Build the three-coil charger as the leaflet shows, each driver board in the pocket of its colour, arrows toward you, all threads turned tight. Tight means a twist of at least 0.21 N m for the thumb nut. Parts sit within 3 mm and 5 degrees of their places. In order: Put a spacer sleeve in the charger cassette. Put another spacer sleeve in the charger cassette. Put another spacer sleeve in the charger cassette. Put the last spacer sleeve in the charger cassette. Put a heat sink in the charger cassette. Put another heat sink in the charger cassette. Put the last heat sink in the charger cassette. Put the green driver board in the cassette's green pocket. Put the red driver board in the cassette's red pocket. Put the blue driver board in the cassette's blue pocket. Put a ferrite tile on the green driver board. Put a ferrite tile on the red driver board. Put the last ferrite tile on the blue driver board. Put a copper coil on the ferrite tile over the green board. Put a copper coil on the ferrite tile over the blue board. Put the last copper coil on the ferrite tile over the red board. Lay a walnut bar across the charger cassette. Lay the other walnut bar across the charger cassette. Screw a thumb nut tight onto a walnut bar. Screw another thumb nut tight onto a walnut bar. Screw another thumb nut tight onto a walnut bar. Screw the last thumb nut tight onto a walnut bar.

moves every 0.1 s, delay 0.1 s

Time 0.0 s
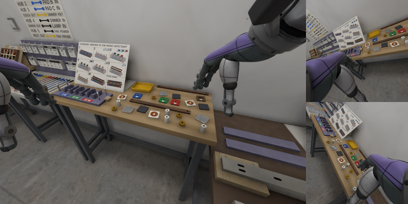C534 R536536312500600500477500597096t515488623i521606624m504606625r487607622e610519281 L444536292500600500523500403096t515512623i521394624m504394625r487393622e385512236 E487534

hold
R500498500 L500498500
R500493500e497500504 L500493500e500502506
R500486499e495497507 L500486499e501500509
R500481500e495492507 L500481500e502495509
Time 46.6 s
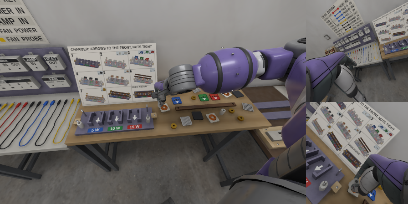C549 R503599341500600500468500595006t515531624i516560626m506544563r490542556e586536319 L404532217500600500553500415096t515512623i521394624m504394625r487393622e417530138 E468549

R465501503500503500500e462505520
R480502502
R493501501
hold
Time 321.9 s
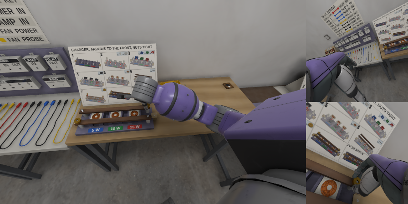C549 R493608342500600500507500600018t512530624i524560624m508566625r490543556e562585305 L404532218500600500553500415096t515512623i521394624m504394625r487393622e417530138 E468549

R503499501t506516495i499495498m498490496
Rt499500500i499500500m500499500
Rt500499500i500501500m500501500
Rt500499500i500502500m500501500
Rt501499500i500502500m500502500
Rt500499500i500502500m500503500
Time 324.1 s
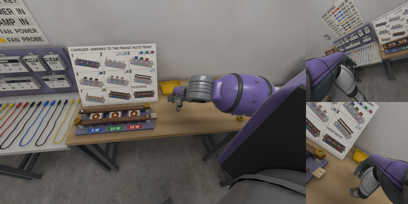C549 R530606339500600500491500600037t515521624i524573625m506573626r490541566e606554295 L404532218500600500553500415096t515512623i521394624m504394625r487393622e417530138 E468549

R511502500500499500500e509464504
R512501499500499500500e508470500
R511501499500498500500e507477497
R509502498499498500500e507497490
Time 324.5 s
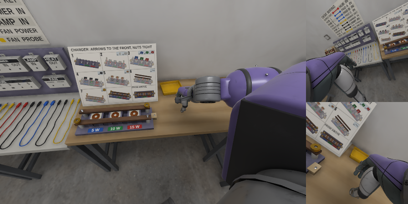C549 R535606339500600500489500599037t515521624i524573625m506573626r490541566e610541295 L404532217500600500553500415096t515512623i521394624m504394625r487393622e417530138 E468549

R510502498500498500500e509517479
R521503498500497500500
R537505497500495500500
R550506496500494500500
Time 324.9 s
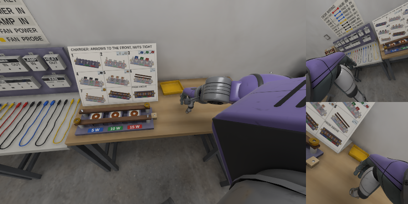C549 R544607337500600499483501599037t515521624i524573625m506573626r490541566e616552278 L404532217500600500553500415096t515512623i521394624m504394625r487393622e417530138 E468549

R553506496500493500500
R551506497501493499500e509493450
R550506497501493499500
R549506496500493499500
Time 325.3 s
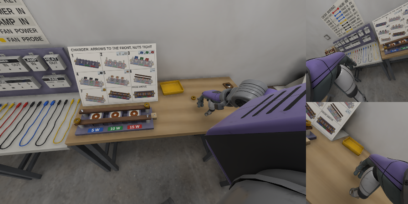C549 R567611336500600500473500596037t515521624i524573625m506573626r490541566e620551254 L404532218500600500553500415096t515512623i521394624m504394625r487393622e417530138 E468549

R549506496500493500500e502490471
R550506496500493500500e499498473
R550505497500493499500e496507479
R549506497500492499500e496508485
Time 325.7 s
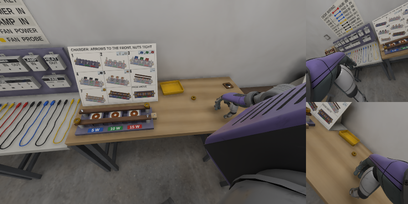C549 R589613334500600500463500593037t515521624i524573625m506573626r490541566e620550243 L404532218500600500553500415096t515512623i521394624m504394625r487393622e417530138 E468549

R548506496500492500500
R546506495500493500500
R537505497500494500500
R524503498500496499500
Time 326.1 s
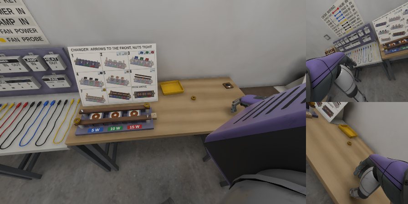C549 R609615333499600500454500589037t515521624i524573625m506573626r490541566e619552241 L404532218500600500553500415096t515512623i521394624m504394625r487393622e417530138 E468549

R510501499
hold
hold
R500501500500500500500
R499506500
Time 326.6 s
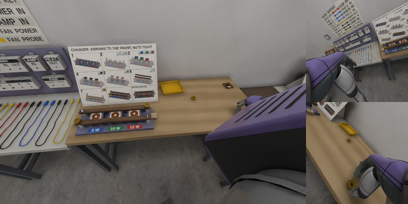C549 R611616332500600500453500588037t515521624i524573625m506573626r490541566e619552241 L404532218500600500553500415096t515512623i521394624m504394625r487393622e417530138 E468549

R499512500
R499513500
R499512500t500504500i500497500m500497500
R500509500t500506500i500495500m500495500
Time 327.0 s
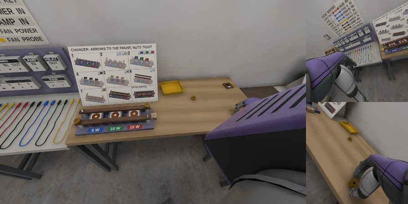C549 R611620332500600500453500588037t515521624i524573625m506573626r490541566e618554242 L404532218500600500553500415096t515512623i521394624m504394625r487393622e417530138 E468549

R500505500i500495500m500495500
R500502500t500505500i500495500m500494500
R500501500t500504500i500495500m500494500
Rt500505500i500495500m500494500
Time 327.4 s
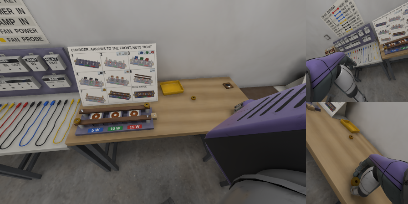C549 R611622332500600500453500588024t515527625i524566625m506566626r490541566e618555242 L404532218500600500553500415096t515512623i521394624m504394625r487393622e417530138 E468549

Rt500499500i500495500m500500499
R500501500t500502499i500499500m500498499
Rt501509498i499497499m500495498r500500499
Rt501515496i499496498m500493498r500500497
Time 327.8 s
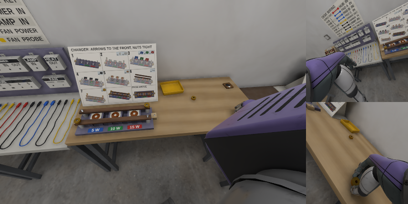C549 R611622332500600500453500588022t515527625i524563626m506564625r490541566e618555242 L404532218500600500553500415096t515512623i521394624m504394625r487393622e417530138 E468549

Ri499495498
Rr500500497
Rm500493498r500500497e496510498
R500500500e491522497
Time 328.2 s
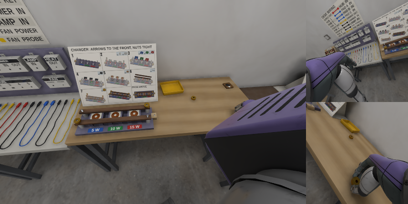C549 R611623332500600500453500588020t515529624i524563625m506564625r490541562e617557242 L404532218500600500553500415096t515512623i521394624m504394625r487393622e417530138 E468549

Rr500500497e489525497
Re488525499
Rr500501497e490519499
hold
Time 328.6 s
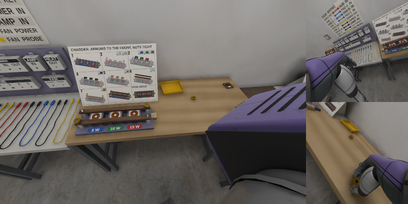C549 R611622332500600500453500588020t515529624i524563625m506564626r490541559e613567241 L404532217500600500553500415096t515512623i521394624m504394625r487393622e417530138 E468549

hold
R494491500500498500500r500501499
R485482499500497500500
R469482499500494500500
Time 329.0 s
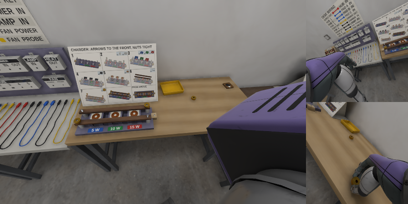C549 R609620332500600500451500587020t515529624i524563625m506564626r490542557e613566240 L404532218500600500553500415096t515512623i521394624m504394625r487393622e417530138 E468549

R455486498500491500500
R447489498500489500500i499494499m500492497r500501499
R446492498500489501500t501515496i499493498m500491496
R446493498500489501500t501516495
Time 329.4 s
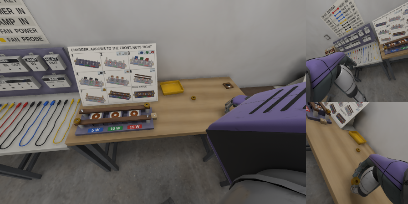C549 R589614331501600500440500580020t515529624i524563625m507564626r490543556e614565241 L404532217500600500553500415096t515512623i521394624m504394625r487393622e417530138 E468549

R446493498500489501500t501515496
R447493498500489500500t500513496i499495498m499493497
R447493498500489500500t500512497i499495499
R447493497500489501500
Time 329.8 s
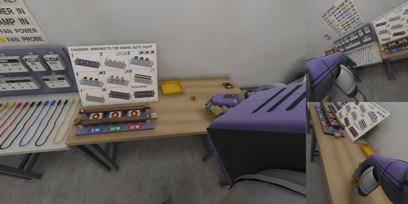C549 R565611330501600500427500568020t515529624i524563625m506564625r490543556e615565250 L404532218500600500553500415096t515512623i521394624m504394625r487393622e417530138 E468549

R447493497500489501500t501514496
R447493498500490501500t501516496i499493498m500492497
R446493498500490501500t501518495m500491497
R446493498500489501500
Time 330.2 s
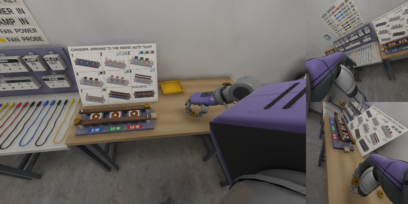C549 R542608329500600500417500556019t515529624i524563625m506564625r490543556e614564267 L404532218500600500553500415096t515512623i521394624m504394625r487393622e417530138 E468549

R447493498500489501500
R454494498500491501500i499492497
R461494498500492501500
R463495499500493500500e479504534
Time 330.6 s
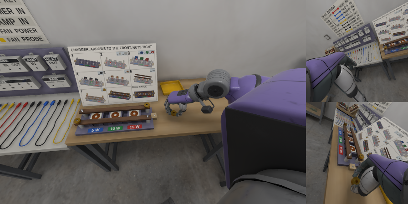C549 R520605328500600500410500543019t515529624i524563625m506564626r490543556e609557289 L404532218500600500553500415096t515512623i521394624m504394625r487393622e417530138 E468549

R460495500500492501500e467534523
R456494499500491501500t500515495i499494498e458544520
R459496498500492501500t500512497i499496499m500492497
R465500499500494501500
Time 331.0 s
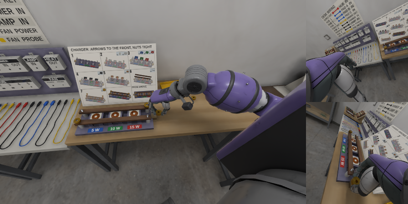C549 R502603327500600500405500531019t515529624i524563625m506564626r490543556e592572299 L404532217500600500553500415096t515512623i521394624m504394625r487393622e417530138 E468549

R479502499500497500500i499495499
Rm499493497
R499500500
hold
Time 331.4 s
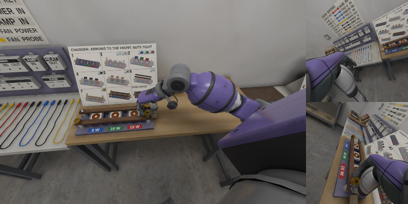C549 R495604327501600500404501527020t515529624i524563625m506564626r490543556e587575301 L404532218500600500553500415096t515512623i521394624m504394625r487393622e417530138 E468549

hold
R500501500
R501503500
R501504500500499500500
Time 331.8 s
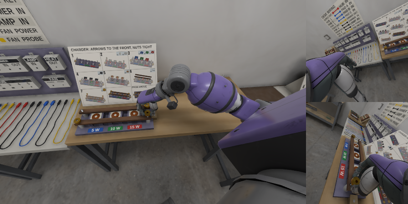C549 R495604327500600500404500527020t515529624i524563625m506564626r490543556e587575301 L404532218500600500553500415096t515512623i521394624m504394625r487393622e417530138 E468549

R500504501
R500504500
R500503500
R500504500
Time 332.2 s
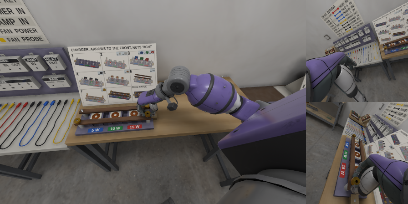C549 R495606327500600500404500526020t515529624i524563625m506564626r490543556e587576300 L404532218500600500553500415096t515512623i521394624m504394625r487393622e417530138 E468549

R500504500
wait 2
R500501501t500511497i499496499m500494498
R500502502t500505499i500498499m500497499
Rt500499500i500501500m500501500
R500503499500501500500
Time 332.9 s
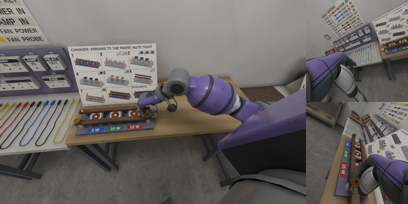C549 R495607327500600500404500526021t516528625i524563625m506564625r490543556e587576300 L404532218500600500553500415096t515512623i521394624m504394625r487393622e417530139 E468549

R498503490t499499500i500502500m500502500
R496501481t500498500i500502500m500502500
R504500481t500496500i500504500m500504500
R513500488
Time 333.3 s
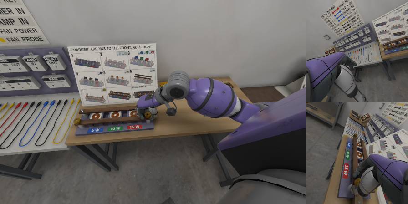C549 R494608322500600500404500527026t515526625i524566625m506567626r490543556e589577298 L404532217500600500553500415096t515512623i521394624m504394625r487393622e417530138 E468549

R511500507t500498500i500503500r500498503
R505500524
R509500534m499494498
R512500531m498491497r500500501
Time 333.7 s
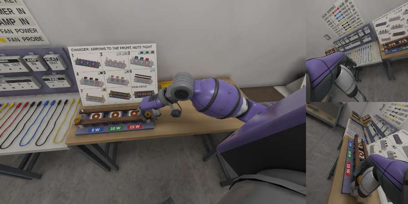C549 R498608326500600500404500527035t515523625i525571626m507576627r490542558e591573299 L404532218500600500553500415096t515512623i521394624m504394625r487393622e417530139 E468549

R493500521m499494498
R472500508i498491499m500499500
R475499493t500501500i499497500m501501501r500499503
R491499481i499500500r500499505
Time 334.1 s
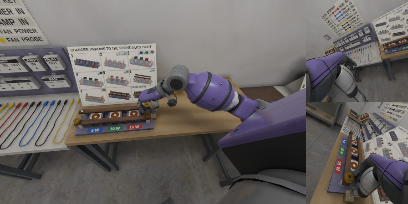C549 R492608332500600500404500527030t515523625i524568625m506568625r490542559e583577302 L404532217500600500553500415096t515512623i521394624m504394625r487393622e417530138 E468549

R494500477i500501500
R492500476t507503500
R506500476t510509500
R524500482t508511499
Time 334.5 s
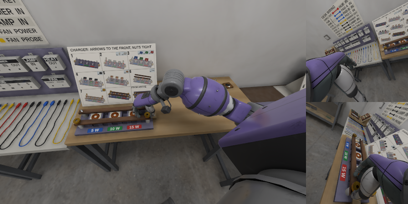C549 R490608323500600500404500527035t513519625i524569625m506569625r490541564e585578299 L404532217500600500553500415096t515512623i521394624m504394625r487393622e417530138 E468549

R522500502t502503499r500500501
R510500523t499500500r500500502
R510501534t498498500
R511501532t498499500m498491497
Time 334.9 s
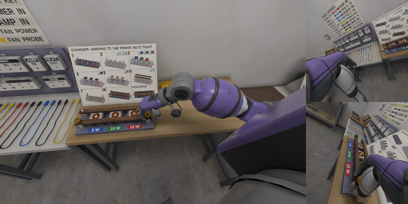C549 R498608326499600500404500526034t516525624i525572626m507576627r490541565e591573299 L404532218500600500553500415096t515512623i521394624m504394625r487393622e417530139 E468549

R493501522i498493499m499494498
R472500508i498492499m500499500
R476499492i500498500m500501501
R491499481
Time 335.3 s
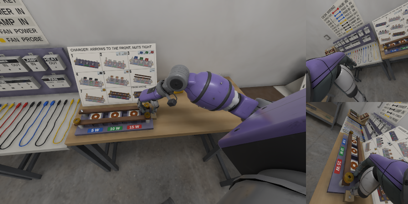C549 R492608332500600500404500527029t515525624i523568625m506568625r490541566e583576302 L404532217500600500553500415096t515512623i521394624m504394625r487393622e417530138 E468549

R495500477i500501500
R492500476t508502501i500501500
R506500476t512507501
R523500481t509511500
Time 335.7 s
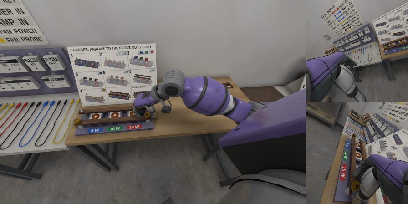C549 R491608323500600500404500527036t513519625i524569625m506569625r490541566e585577300 L404532217500600500553500415096t515512623i521394624m504394625r487393622e417530138 E468549

R522500502t502504499
R510500522t498500500
R510501534t497499500
R512501533t498499500m498490498
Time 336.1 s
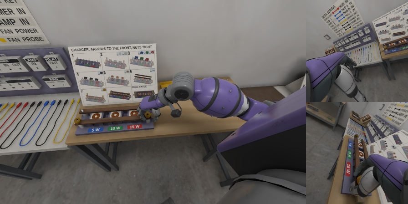C549 R498608326500600500404500527034t516525625i524572626m507576627r490541566e592572300 L404532218500600500553500415096t515512623i521394624m504394625r487393622e417530139 E468549

R493501521i498493499m499494498
R471500507i498491499m500499500
R475499493i500498500
R492499481m501502500
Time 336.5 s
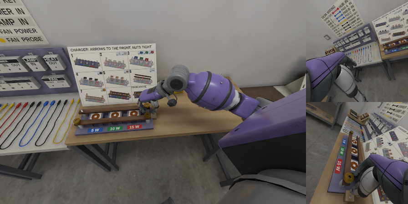C549 R492608332500600500404500527029t515524625i523568625m506568625r490541566e584576303 L404532217500600500553500415096t515512623i521394624m504394625r487393622e417530138 E468549

R494500477
R491500477t508502500i500501500
R505500476t511508500
R524500482t509511499e531487485
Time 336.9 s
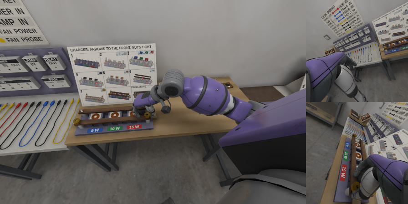C549 R490608323500600500404500527036t513519625i524569626m507570625r490541566e585577300 L404532217500600500553500415096t515512623i521394624m504394625r487393622e417530138 E468549

R523500502t502504500
R510500522t498500500
R510501533m498495499
R511501532m498490499
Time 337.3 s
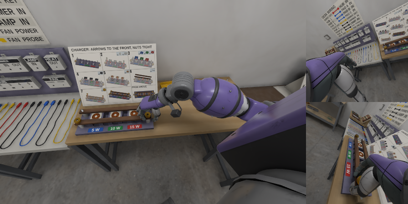C549 R498608326499600500404500526034t516525624i524572626m508576626r490541566e592572300 L404532218500600500553500415096t515512623i521394624m504394625r487393622e417530139 E468549

R493501522i498493499m499494499
R472500508i499491498m500499500
R476500492i500498499m500501500
R492500481
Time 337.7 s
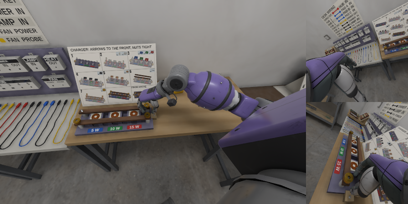C549 R492608332500600500404500527029t515525624i524568625m506568625r490541566e583576303 L404532217500600500553500415096t515512623i521394624m504394625r487393622e417530138 E468549

R494500477m500501500
R491500476t508502500
R506500476t511508500i500501501
R524500482t509511499
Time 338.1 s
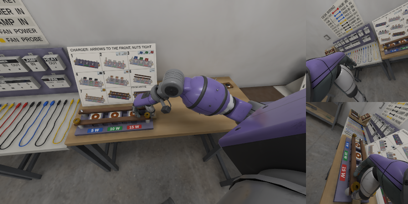C549 R490608323500600500404500527035t513519625i524569625m506569625r490541566e586577300 L404532217500600500553500415096t515512623i521394624m504394625r487393622e417530138 E468549

R522500502t502504500
R510500522t498500500
R510501533
R515501532m498491498
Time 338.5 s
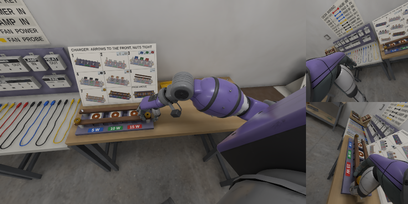C549 R498608326499600500404500527034t516525624i525572626m507576627r490541566e592571300 L404532218500600500553500415096t515512623i521394624m504394625r487393622e417530139 E468549

R513500520i498493499m499494499
Ri498490498m500499500
Ri500497499
hold
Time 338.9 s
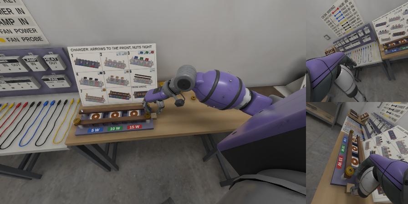C549 R501608333500600500404500527028t515525624i523568625m506568625r490541566e593569300 L404532217500600500553500415096t515512623i521394624m504394625r487393622e417530138 E468549

Ri500501500m500501500
hold
R490500501
R470500502
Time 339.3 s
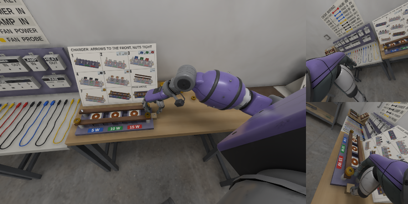C549 R501608333500600500404500527029t515525624i523569625m506569625r490541566e591571301 L404532218500600500553500415096t515512623i521394624m504394625r487393622e417530138 E468549

R468500496
R485500485
R496500479500500501500
R491500476t506502500
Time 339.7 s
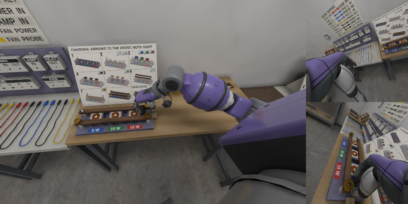C549 R492608330500600501404500527032t508522624i523569625m506569625r490541566e585576302 L404532218500600500553500415096t515512623i521394624m504394625r487393622e417530138 E468549

R497500475t511504500
R517500476t513512500
R526500491t505508499
R517500513t499501500
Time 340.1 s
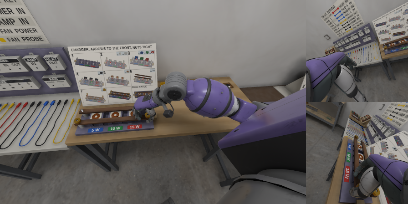C549 R496608320500600500404500527029t518525624i523569625m506569625r490541566e592573298 L404532218500600500553500415096t515512623i521394624m504394625r487393622e418530139 E468549

R509501529t497499500
R513501534m499492498
R504501527m499491498
R480501514i498491499m500498499
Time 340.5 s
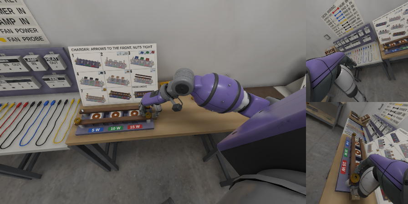C549 R500608331499600500404499527033t515525624i524575626m506569625r490541566e592570301 L404532218500600500553500415096t515512623i521394624m504394625r487393622e418530138 E468549

R471500500m500501500
R485499486i500499500
R496499479i501501500
R491500476
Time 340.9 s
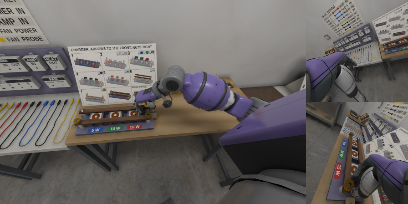C549 R492608329500600500404500527032t508522624i523568625m506569625r490541566e585575302 L404532218500600500553500415096t515512623i521394624m504394625r487393622e417530138 E468549

R497500476t510505500
R517500477t512512500
R526500491t505508499
R516500513t500501500
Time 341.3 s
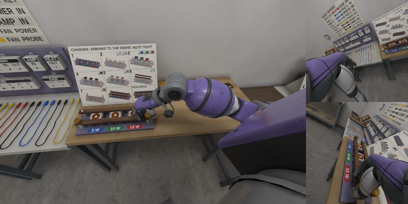C549 R496608321500600500404500527029t517525624i524569625m506569625r490541566e592572299 L404532218500600500553500415096t515512623i521394624m504394625r487393622e418530139 E468549

R508500528t497499500
R512501533m498492498
R504501527m499491498
R481501515i497491499m500497500
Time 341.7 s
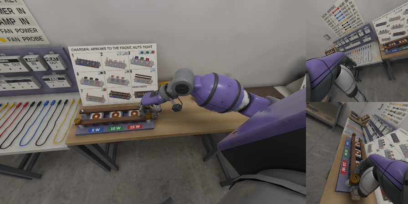C549 R500608331499600500404500527033t515525624i525576626m506570625r490541566e592570301 L404532218500600500553500415096t515512623i521394624m504394625r487393622e418530138 E468549

R472500500t500499500m500500501
R485499486i500499500m500502501
R495499479m500501500
R491500476
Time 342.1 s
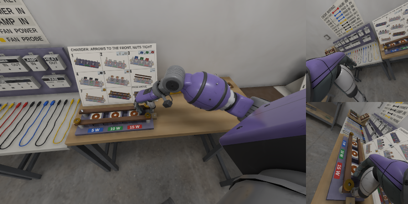C549 R492608330500600500404500527032t508522624i523568625m506569625r490541566e585575302 L404532218500600500553500415096t515512623i521394624m504394625r487393622e417530138 E468549

R497500476t510505500i500501500
R516500476t511512500
R526500490
R516500514t500502500
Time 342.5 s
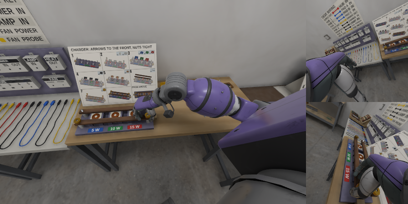C549 R496608320500600500404500527030t517525624i524569625m506569625r490541566e592572299 L404532218500600500553500415096t515512623i521394624m504394625r487393622e418530139 E468549

R509500529t498499500
R513501534m499492498e503493503
R504501527t498499500m499491498
R480501514t499499500i498491499m500498500
